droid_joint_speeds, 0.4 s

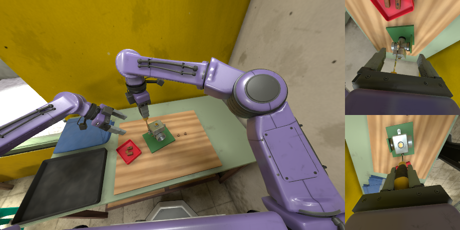R joints 121 -4 74 66 -22 -106 -22, 487 97 276, 1 1 -100, -87 -50 -1, 30. L joints 105 73 76 109 -34 -74 -34, 487 211 199, 9 -64 -77, 99 14 0, 85. Torso joints 686. Base. Camera 128 -6 641, 67 -4 -74, -7 -100 0

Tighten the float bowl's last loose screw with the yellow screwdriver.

[0.33, -0.17, -0.49, -0.03, 0.46, 0.29, 1.88, 1.00, 0.00, 0.00, 0.00, 0.00, 0.00, 0.00, 0.00, 0.09, 0.000, 0.000, 0.000, 0.000]
